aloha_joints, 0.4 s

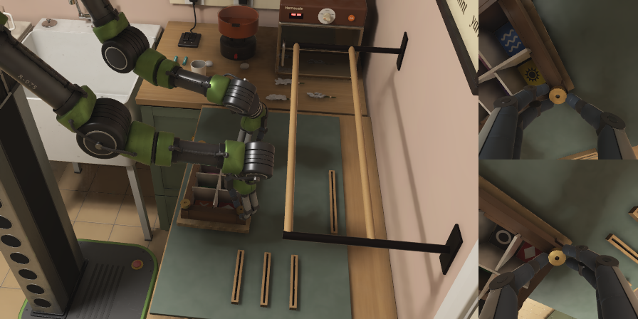R joints -6 31 50 31 -103 56, 600 -119 83, 3 -3 -100, 65 -76 4, 22, tips 0 -22 144, 12 14 145, -12 19 146. L joints -17 21 66 -36 -77 -102, 606 121 83, -2 -4 -100, 56 83 -5, 20, tips 0 20 144, 12 -22 147, -12 -13 145. Torso joints 839. Base. Camera 682 -976 1091, -7 72 -69, 99 11 1
[-0.295, 0.369, 1.153, -0.636, -1.349, -1.774, 0.16, 0.000, 0.020, 0.144, 0.012, -0.022, 0.147, -0.012, -0.013, 0.145, -0.100, 0.545, 0.872, 0.538, -1.793, 0.981, 0.17, 0.000, -0.022, 0.144, 0.012, 0.014, 0.145, -0.012, 0.019, 0.146, 0.839, 0.000, 0.000, 0.000]

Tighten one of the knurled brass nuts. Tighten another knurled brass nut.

[-0.301, 0.410, 1.092, -0.661, -1.461, -1.597, 0.16, 0.000, 0.020, 0.144, 0.012, -0.023, 0.147, -0.012, -0.014, 0.144, -0.112, 0.584, 0.808, 0.464, -1.862, 0.802, 0.16, 0.000, -0.021, 0.144, 0.012, 0.013, 0.145, -0.012, 0.019, 0.146, 0.839, 0.000, 0.000, 0.000]
